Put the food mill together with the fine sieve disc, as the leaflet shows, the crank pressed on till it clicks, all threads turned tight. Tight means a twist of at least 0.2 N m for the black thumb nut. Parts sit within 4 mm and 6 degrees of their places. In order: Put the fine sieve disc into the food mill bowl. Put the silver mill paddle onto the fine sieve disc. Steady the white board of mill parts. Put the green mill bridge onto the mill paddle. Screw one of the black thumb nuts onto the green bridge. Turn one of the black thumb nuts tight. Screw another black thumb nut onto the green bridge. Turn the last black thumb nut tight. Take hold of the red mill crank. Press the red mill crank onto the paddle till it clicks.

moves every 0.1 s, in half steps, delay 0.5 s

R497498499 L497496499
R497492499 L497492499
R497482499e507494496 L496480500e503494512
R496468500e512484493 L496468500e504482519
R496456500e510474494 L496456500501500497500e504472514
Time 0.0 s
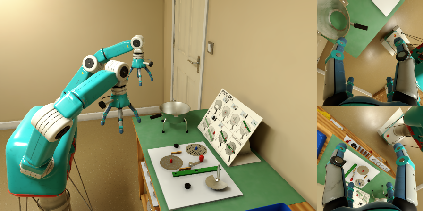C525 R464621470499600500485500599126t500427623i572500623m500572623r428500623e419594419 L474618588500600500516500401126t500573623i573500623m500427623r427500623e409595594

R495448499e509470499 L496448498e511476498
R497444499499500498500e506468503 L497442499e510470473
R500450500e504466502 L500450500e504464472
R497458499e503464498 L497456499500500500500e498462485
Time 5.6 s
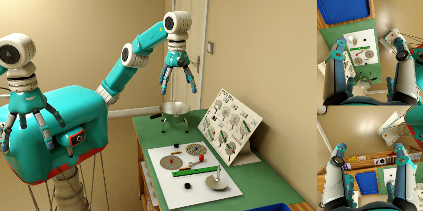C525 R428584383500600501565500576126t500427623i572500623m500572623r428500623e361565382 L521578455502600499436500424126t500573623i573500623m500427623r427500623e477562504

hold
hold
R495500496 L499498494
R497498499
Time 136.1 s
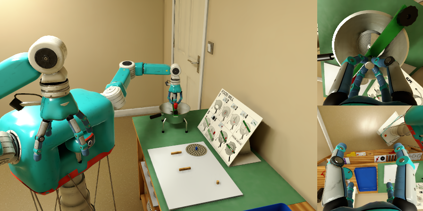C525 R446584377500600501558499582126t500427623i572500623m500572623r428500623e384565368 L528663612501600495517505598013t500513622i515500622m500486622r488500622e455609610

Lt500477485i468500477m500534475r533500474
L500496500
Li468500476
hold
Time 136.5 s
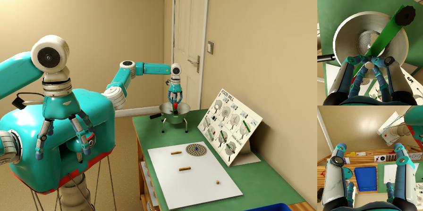C525 R447584377500600501558500582126t500427623i572500623m500572623r428500623e384565368 L528663612500600495520505598013t500513622i515500622m500486622r488500622e455609610

hold
hold
L500502500
L500506500
L500506500
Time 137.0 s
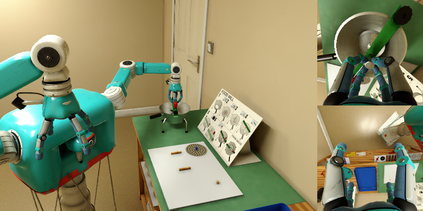C525 R447584377500600501558500582126t500427623i572500623m500572623r428500623e384565368 L528661612500600495521505598014t500513622i515500622m500486622r487500623e455608610

L498504501
hold
Le501508502
L500498500
hold
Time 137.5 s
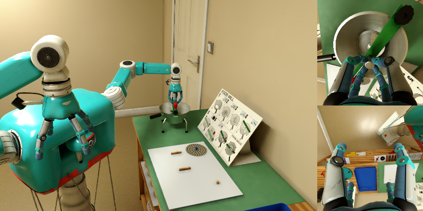C525 R447584377500600501558500582126t500427623i572500623m500572623r428500623e384565368 L528663612500600495521505598014t500513622i515500622m500486622r487500623e455609610

Lt500481489i474500483m500527482r527500481
Lt500493497i490500496m500510495r510500495
Lt500501500i501500500m500499500r499500500
L498498501500498500500t500502500i502500500m500498500r498500500
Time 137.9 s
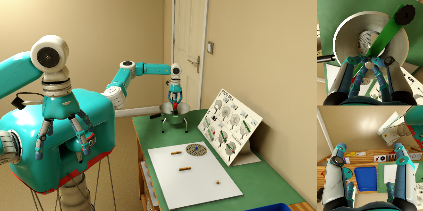C525 R447584377500600501558500582126t500427623i572500623m500572623r428500623e384565368 L528663612500600495521505598014t500513622i515500622m500486622r487500623e455609610

L498494501t500503500i503500500m500498500r498500500
L500484500t500504499i503500499m500497499r497500499
L500470500500502500500t500511500i510500500m500490500r488500500
L498450501t500509500i509500500m500491500r489500500
L499436498500502500500i506500501
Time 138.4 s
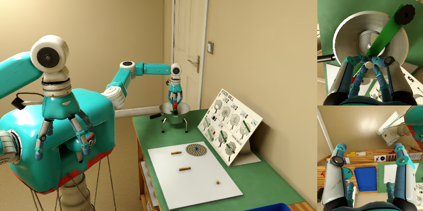C525 R447584377500600501558500582126t500427623i572500623m500572623r428500623e384565368 L528663612500600495521505598018t500515623i517500623m500484623r485500623e455610610

L497426483502512499500
L495426464502526499500r499500500e501476495
L492444435502546499500e502484496
L489466414503562498500e502496499
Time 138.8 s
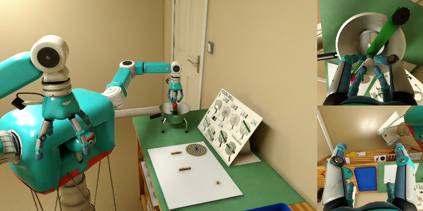C525 R447584377500600501558500582126t500427623i572500623m500572623r428500623e384565368 L528658612500600495521505598031t500523623i523500622m500478623r479500623e455609610

L488478405503568498500
L488484408503566498500e509486495
L492488426502554499500
L492490447500538500500
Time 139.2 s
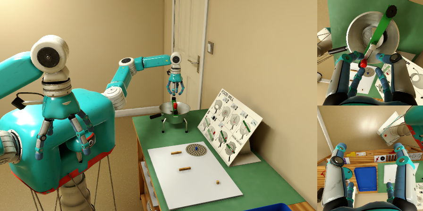C525 R447584377500600501558500582126t500427623i572500623m500572623r428500623e384565368 L527643606500600496535504594039t500526623i527500623m500473623r473500623e456604609

L496492470500522500500
L498496485500512500500
L499496494
hold
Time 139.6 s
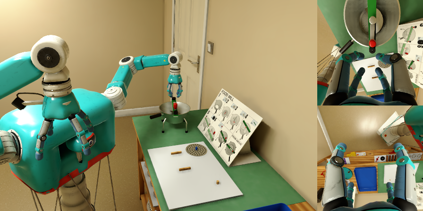C525 R447584377500600501558500582126t500427623i572500623m500572623r428500623e384565368 L525639586500600500575500566040t500526623i527500623m500473623r473500623e457602609

hold
hold
L495496484
L489492462
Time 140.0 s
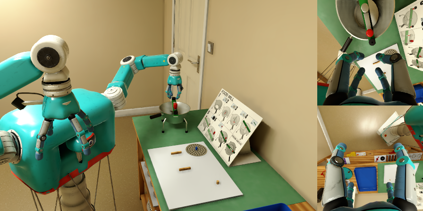C525 R447584377500600501558500582126t500427623i572500623m500572623r428500623e384565368 L524638580500600500585500553040t500526623i527500623m500473623r473500623e459602608

L483484431
L478478402
L473476386e556496486
L471476383
L478478402
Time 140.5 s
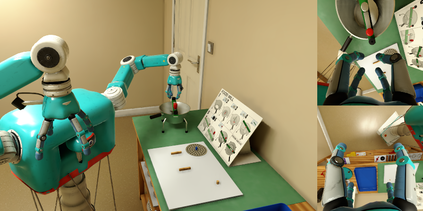C525 R447584377500600501558500582126t500427623i572500623m500572623r428500623e384565368 L524638578500600500585500553040t500526623i527500623m500473623r473500623e459601608

L481484428
L488490456
L494494478
hold
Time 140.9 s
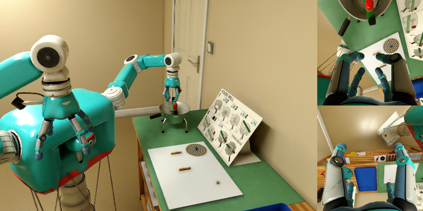C525 R447584377500600501558500582126t500427623i572500623m500572623r428500623e384565368 L519634558500600500585500553040t500526623i527500623m500473623r473500623e467600606

L499496498500500500500
hold
hold
L499498503
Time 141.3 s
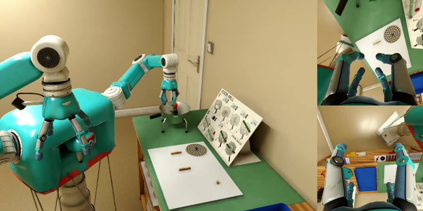C525 R447584377500600501558500582126t500427623i572500623m500572623r428500623e384565368 L515631541500600500585500553040t500526623i527500623m500473623r473500623e479598601

hold
hold
hold
hold
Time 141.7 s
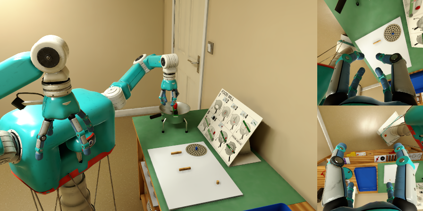C525 R447584377500600501558500582126t500427623i572500623m500572623r428500623e384565368 L515631540500600500585500553040t500526623i527500623m500473623r473500623e480598600

hold
hold
hold
hold
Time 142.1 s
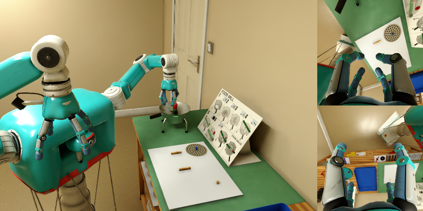C525 R447584377500600501558500582126t500427623i572500623m500572623r428500623e384565368 L515631540500600500585500553040t500526623i527500623m500473623r473500623e479598601

hold
hold
hold
hold
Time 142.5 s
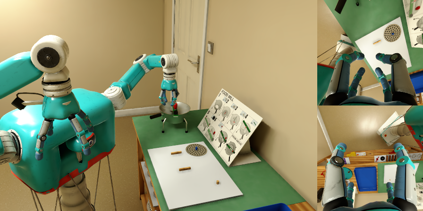C525 R447584377500600501558500582126t500427623i572500623m500572623r428500623e384565368 L515631540500600500585500553040t500526623i527500623m500473623r473500623e479598601

hold
